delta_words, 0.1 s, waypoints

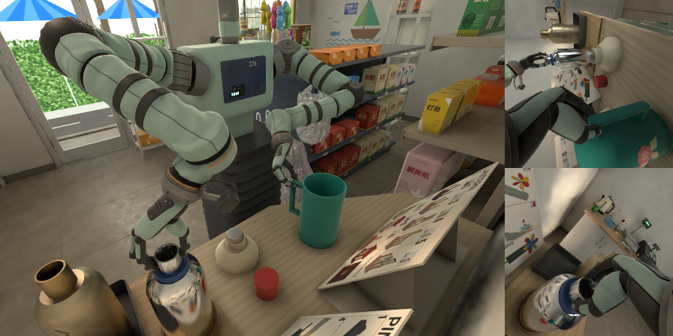R -153 318 247, 0 100 0, -89 0 -45, 34, tips 13 15 104, 18 61 105, 3 61 105. L 104 400 558, 55 71 -44, 62 0 78, 12, tips 12 -25 104, 17 -49 105, 3 -50 105. Base. Camera 559, -2 53 85, 100 4 0

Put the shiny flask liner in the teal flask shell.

R right 1 up 34 tipaway 0 close 14t502525493i499484496m500490497 L right 0 close 12t506462480i499530481m501512494 B500501500
